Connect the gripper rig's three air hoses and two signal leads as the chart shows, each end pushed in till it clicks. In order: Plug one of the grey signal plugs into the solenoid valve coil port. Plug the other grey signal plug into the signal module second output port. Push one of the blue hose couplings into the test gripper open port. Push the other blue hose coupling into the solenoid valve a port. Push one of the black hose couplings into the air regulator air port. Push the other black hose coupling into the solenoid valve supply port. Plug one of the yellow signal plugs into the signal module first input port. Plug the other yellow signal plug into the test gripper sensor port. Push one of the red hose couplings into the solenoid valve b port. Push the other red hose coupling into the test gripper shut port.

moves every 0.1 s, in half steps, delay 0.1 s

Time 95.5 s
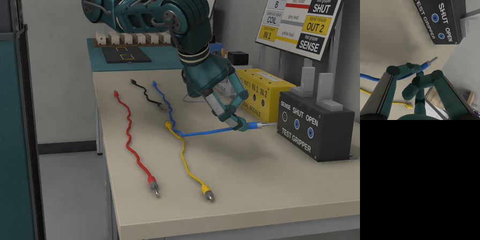C517 R535561447563577494547455424011t500493647i481489599m488507651e465506488

R512522497500476507500
R513528501
R508522502498498501500
R503512501
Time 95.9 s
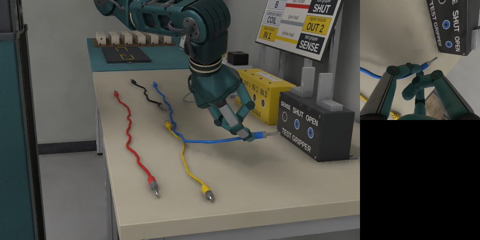C517 R537566446559580506563458435011t500493647i481489599m488507651e472502480

hold
hold
R500500500
hold
hold
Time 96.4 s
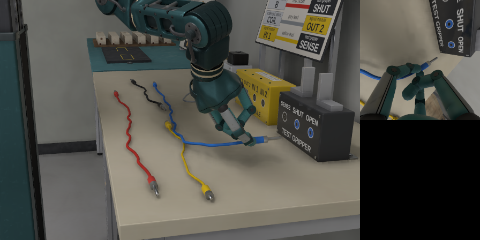C517 R538568446559580506564458435011t500493647i481489599m488507651e473502480

R514498503501498502500
R528494506501496504500
R537492509501494504500
R540494510501494504500
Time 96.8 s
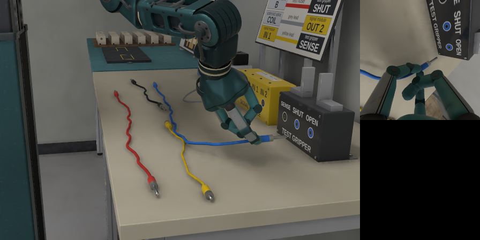C517 R542567447558581507566459437011t500493647i481489599m488507651e475500479

R543494510499494506500
R543492510499494506500
R533494507
R524498504501498502500
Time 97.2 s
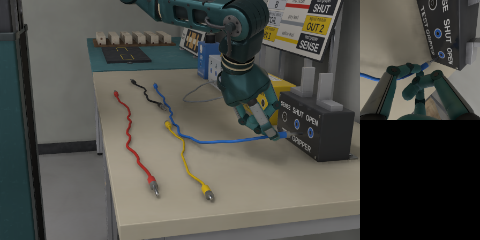C517 R551566449554583509570461440011t500493647i481489599m488507651e483496476

R517500504
R512498504
R508498502
R508500502
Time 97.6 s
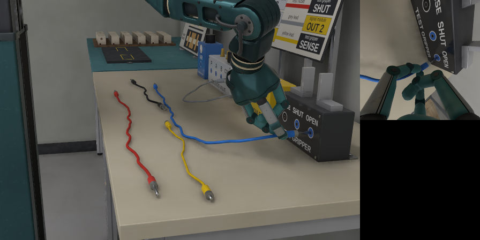C517 R554566450554584510570462440011t500493647i481489599m488507651e487493475

R507500503
R506500501
hold
hold
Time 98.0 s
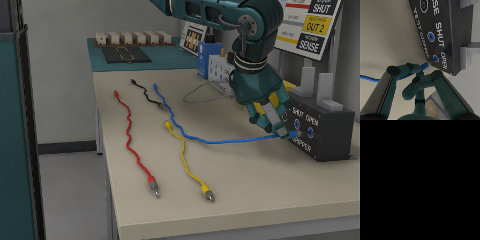C517 R555566450554584510570462440011t500493647i481489599m488507651e488492475

hold
hold
hold
R507500503501500494500
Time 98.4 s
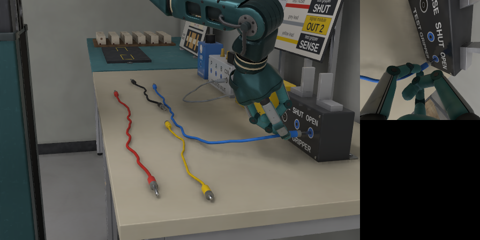C517 R555566450554584510570462440011t500493647i481489599m488507651e488492474

R515500505501500490500
R515500505501500487500
R519498504501500487500
R523498506502500492500
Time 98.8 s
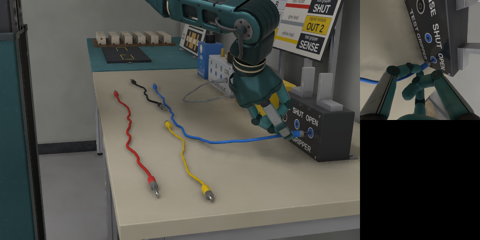C517 R557566451559580511567458439012t500493647i481489599m488507651e487493475

R523500506
R525498505501498497500
R529498508
R534498509
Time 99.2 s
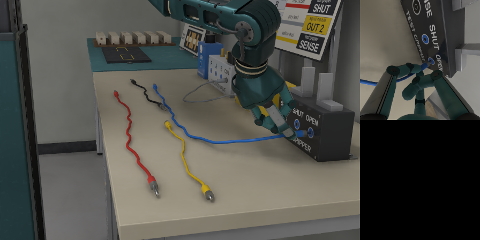C517 R558566451560579511567458438012t500493647i481489599m488507651e488492474

R538498511
R544496512
R537498509
hold
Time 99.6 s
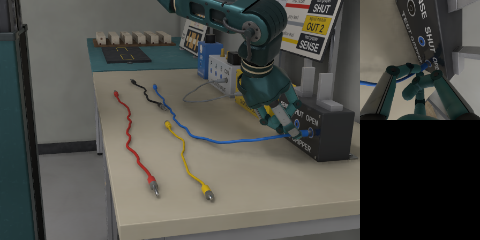C517 R561566452560580511567458438012t500493647i481489599m488507650e491490473

R529498508
R520498506
R509498503
R501498502
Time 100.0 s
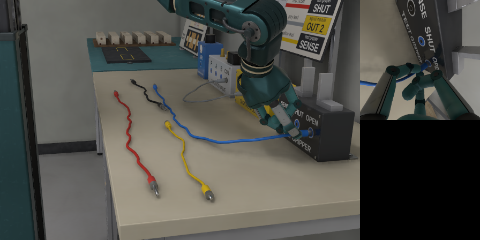C517 R561566452560579511567458439012t500493647i481489599m488507650e491490473

R496498501
R494498502
R496498501
R496500501500500500500
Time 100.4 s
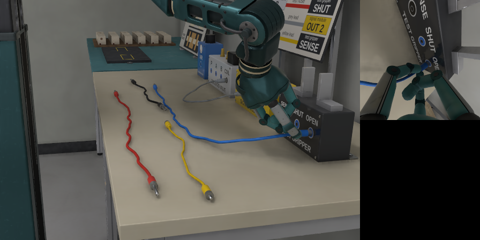C517 R561566452561578512567457439012t500494647i481489599m488507651e489492474

hold
hold
Rt500500498m501500499
Rt500492501m495503499
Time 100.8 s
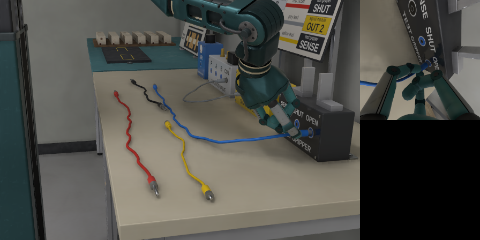C517 R561566452561578511566457439012t500494647i481489599m488507651e489492474

hold
Rt500492501m495503500
R501498502t500492500m497502502
Rt500493500m499501502
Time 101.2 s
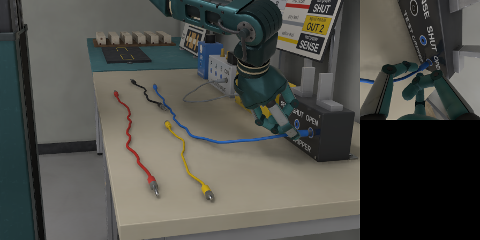C517 R560566451561578511566457439021t500485648i481489599m483510650e489492474

Rt500497499m500500502
Rt500501498m501499501
R500500500
Rt500502499
Rt500501499
hold
